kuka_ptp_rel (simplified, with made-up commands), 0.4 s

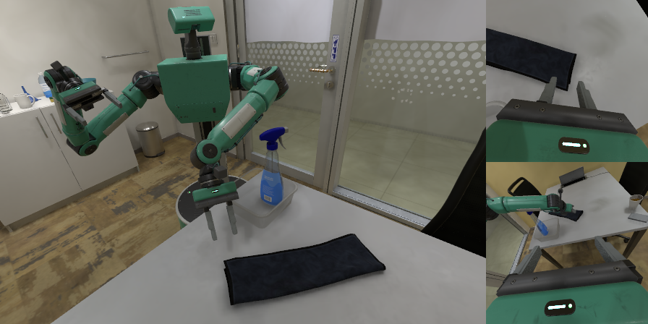R joints 44 45 -4 121 -93 82 5, 560 -246 1102, 53 72 -44, 75 -64 -16, 110. L joints 98 11 -118 58 -109 55 75, 875 121 860, 62 17 -76, 26 -97 -1, 42. Torso joints 519. Camera 1304 172 1322, -86 2 -51, 6 100 -6

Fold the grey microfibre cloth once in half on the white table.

R: PTP_REL {A1 -0.14, A2 -0.02, A3 0.00, A4 0.06, A5 -0.07, A6 -0.06, A7 -0.05}
L: PTP_REL {A1 -1.32, A2 -1.81, A3 -1.54, A4 -1.17, A5 -0.26, A6 -1.40, A7 2.11}
L: GRIP(39.1)
SET_torso({t1 1.0})
